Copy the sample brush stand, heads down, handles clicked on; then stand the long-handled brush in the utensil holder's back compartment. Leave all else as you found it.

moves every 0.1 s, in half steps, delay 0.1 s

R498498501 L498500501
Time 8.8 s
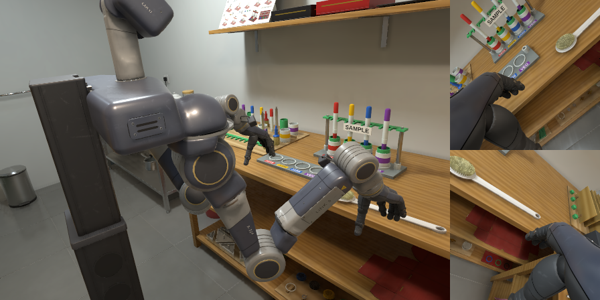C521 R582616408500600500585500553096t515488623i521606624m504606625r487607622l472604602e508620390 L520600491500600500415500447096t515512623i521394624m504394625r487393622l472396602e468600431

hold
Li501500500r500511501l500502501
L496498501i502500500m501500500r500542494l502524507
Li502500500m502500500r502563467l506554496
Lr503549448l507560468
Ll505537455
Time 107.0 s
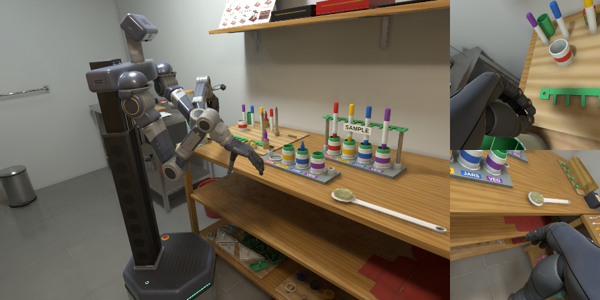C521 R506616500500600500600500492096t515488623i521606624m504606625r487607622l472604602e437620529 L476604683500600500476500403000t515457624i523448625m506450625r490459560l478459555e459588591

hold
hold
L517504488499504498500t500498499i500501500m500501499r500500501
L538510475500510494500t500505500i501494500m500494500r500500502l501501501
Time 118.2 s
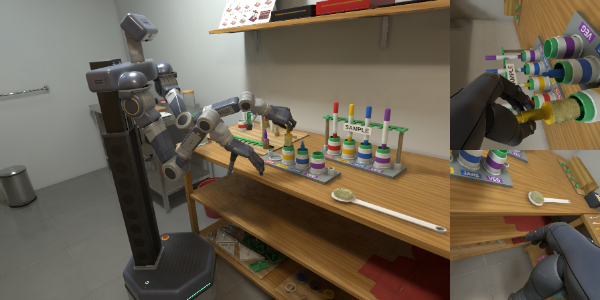C521 R506616500500600500600500492096t515488623i521606624m504606625r487607622l472604602e436620529 L562601572550568554423506563010t514467624i523441626m505443625r490457556l478459551e446589583

L497536503e496512506
L499542503t502481494m500507497e496512506
L498546501
L497544503
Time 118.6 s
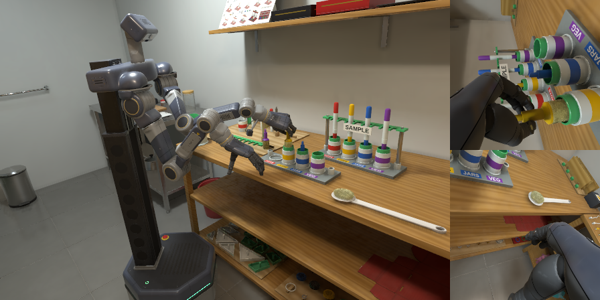C521 R506616500500600500600500492096t515488623i521606624m504606625r487607622l472604602e437620529 L562610572550568554423506563010t514467624i523441626m506443625r490457556l478459551e445593585

L497538503
L499528503
L498518501
L496510501
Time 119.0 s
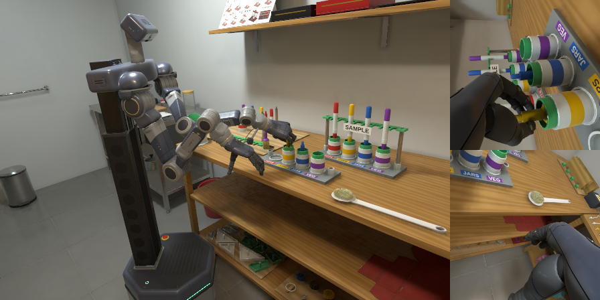C521 R506616500500600500600500492096t515488623i521606624m504606625r487607622l472604602e437620529 L562618572550568554423506563010t514467624i523441626m506443625r490457556l478459551e445595587

hold
hold
hold
L499496503t502490497i499507497m500504498
Lt500499500i500501500m500501500
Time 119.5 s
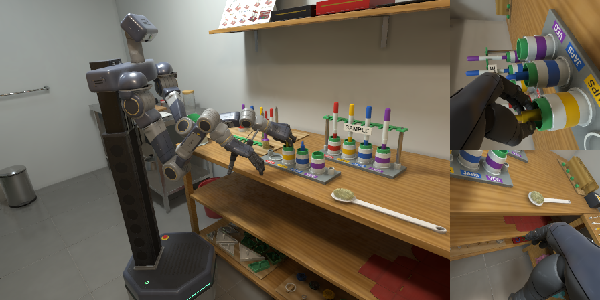C521 R506616500500600500600500492096t515488623i521606624m504606625r487607622l472604602e437620529 L562619572550568554423506563011t514467624i523441626m506442625r490457556l478459551e445596587

L499496503t500501500i500498500m500498500
Lt500502500i500497500m500497500
L499496503t500503500i499496500m500496500
L499492503t500507500i500492500m500492500r500501502l500501501
